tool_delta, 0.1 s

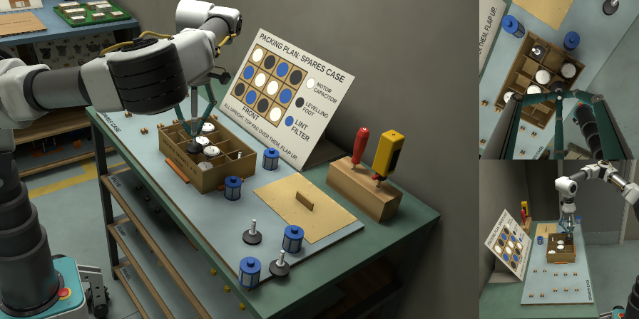R -77 617 989, 0 100 0, -81 0 -59, 4, tips 0 -9 198, 8 5 199, -6 3 199. Base. Camera 764, 4 57 82, 100 -7 0

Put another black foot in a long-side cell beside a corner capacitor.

R500501530499500500501t500511496i484491493m518490492 B500500500
